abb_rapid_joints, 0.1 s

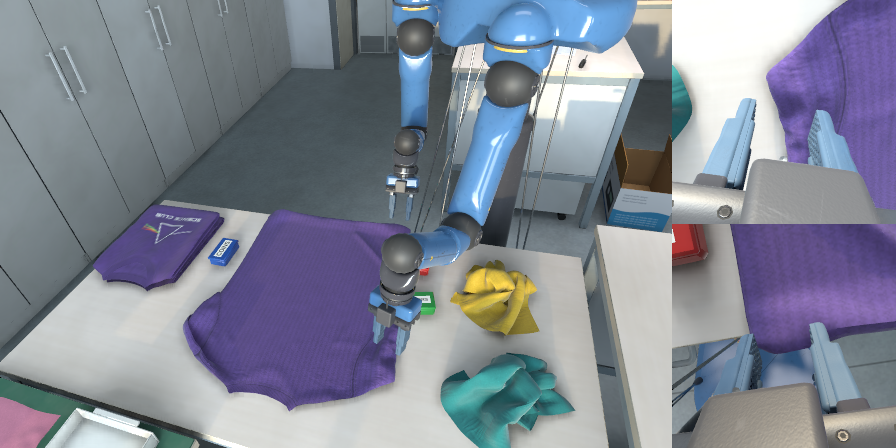R joints -55 -16 136 -2 -96 5, 267 41 862, 26 31 -92, 77 -64 0, 40. L joints 31 27 98 0 -113 2, 532 483 926, 18 11 -98, 53 -85 0, 43. Torso joints 636. Base. Camera 792 990 1713, -24 -74 -63, -92 37 -8
T_ROB_R: MoveAbsJ [-55.5,-16.3,135.9,-2.3,-96.1,4.6], vmax, fine, tool0;
T_ROB_R: g_MoveTo 40.0;
T_ROB_L: MoveAbsJ [30.5,27.0,97.7,-0.2,-112.9,1.6], vmax, fine, tool0;
T_ROB_L: g_MoveTo 43.3;
Set_torso [636.3];
Set_base [0.0,0.0,0.0];

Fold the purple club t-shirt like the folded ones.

T_ROB_R: MoveAbsJ [-57.5,-15.8,135.3,-2.8,-96.0,6.4], vmax, fine, tool0;
Set_base [-0.1,0.1,0.0];
